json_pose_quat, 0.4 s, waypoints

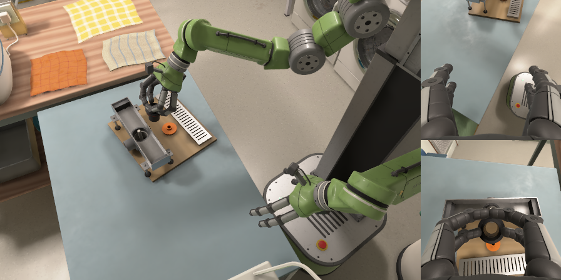R 551 -411 166, 68 -1 -73, -2 -100 0, 0, tips 18 -9 130, 18 4 130, -18 25 130, -18 -24 130. L 432 16 162, 19 -57 -80, -96 -27 -4, 126, tips 18 74 147, 18 -74 147, -18 -74 147, -18 74 147. Base. Camera 761 211 916, -32 -47 -82, -82 57 0
{"right": {"position": [0.551, -0.411, 0.166], "rotation": [0.004, 0.930, -0.008, 0.367], "gripper": 0.000, "thumb": [0.018, -0.009, 0.130], "index": [0.018, 0.004, 0.130], "middle": [-0.018, 0.025, 0.130], "ring": [-0.018, -0.024, 0.130]}, "left": {"position": [0.432, 0.016, 0.162], "rotation": [0.178, 0.750, -0.578, 0.266], "gripper": 0.126, "thumb": [0.018, 0.074, 0.147], "index": [0.018, -0.074, 0.147], "middle": [-0.018, -0.074, 0.147], "ring": [-0.018, 0.074, 0.147]}, "base": [0.000, 0.000, 0.000]}

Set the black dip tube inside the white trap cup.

{"right": {"position": [0.605, -0.412, 0.160], "gripper": 0.001, "thumb": [0.018, -0.007, 0.129], "index": [0.018, 0.002, 0.128], "middle": [-0.018, 0.022, 0.129], "ring": [-0.018, -0.021, 0.129]}}
